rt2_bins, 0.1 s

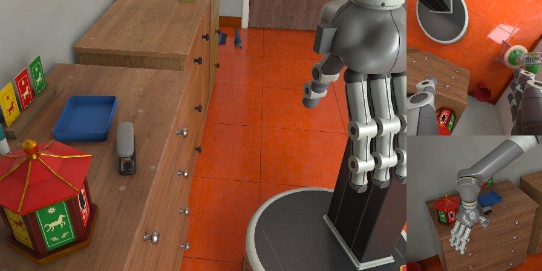R 380 391 291, 0 0 -100, 0 100 0, 152, tips 0 -92 176, 30 90 178, 0 90 178, -30 90 178. Base. Camera 687 780 610, -22 -78 -59, -97 26 1

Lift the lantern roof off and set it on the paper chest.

0 128 128 128 128 128 128 0 128 128 128 128 128 128 128 128 128 128 128 128 128 128 128
